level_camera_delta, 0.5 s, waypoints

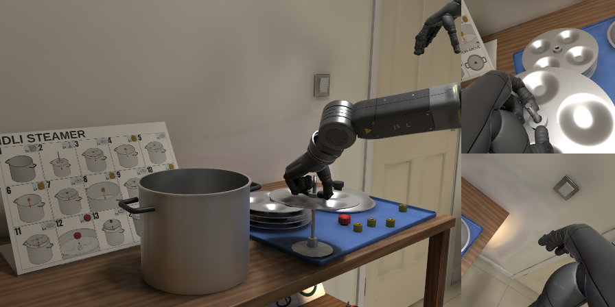R 600 -56 1363, 0 100 0, -64 0 77, 96, tips 15 -12 123, 21 106 124, 4 106 125, -13 107 122, -28 104 102. L 183 278 967, 25 94 24, 71 0 -71, 9, tips 18 -30 107, 18 -63 109, 7 -45 63, -10 -43 56, -22 -42 51. Base. Camera 403, 0 18 98, 100 0 0

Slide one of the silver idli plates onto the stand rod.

R500500500500500500500 L500574500500500500491t501486493i503517490m500501501r500500500l500500500 B500500500
